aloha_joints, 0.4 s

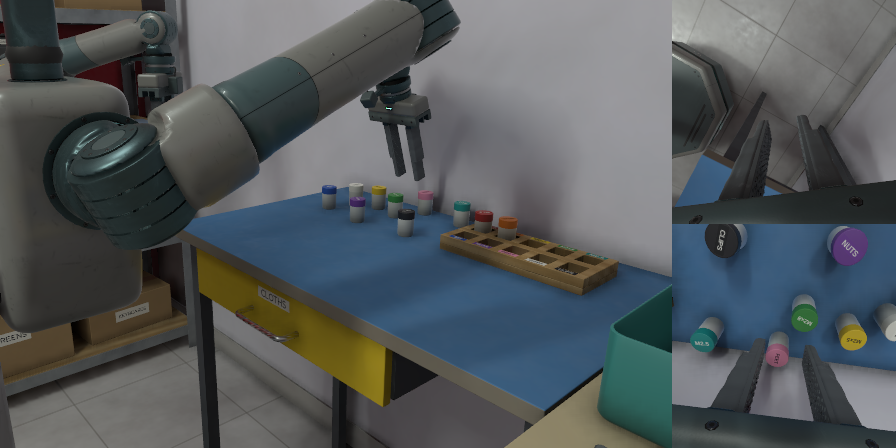R joints 116 8 -116 72 107 -69 59, 758 -11 882, 31 -1 -95, -1 100 -1, 42. L joints 119 77 -94 123 109 -106 -2, 422 432 906, 0 0 -100, 77 64 0, 30. Torso joints 485. Base. Camera -170 -836 1155, 63 72 -30, 75 -66 1
[2.079, 1.345, -1.641, 2.146, 1.903, -1.857, -0.031, 0.23, 2.031, 0.135, -2.032, 1.255, 1.861, -1.209, 1.025, 0.33, 0.485, 0.000, 0.000, 0.000]

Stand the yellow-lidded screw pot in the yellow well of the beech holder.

[2.080, 1.343, -1.640, 2.146, 1.905, -1.858, -0.029, 0.23, 1.974, -0.052, -2.016, 1.064, 1.877, -1.226, 1.037, 0.33, 0.485, 0.000, 0.000, 0.000]
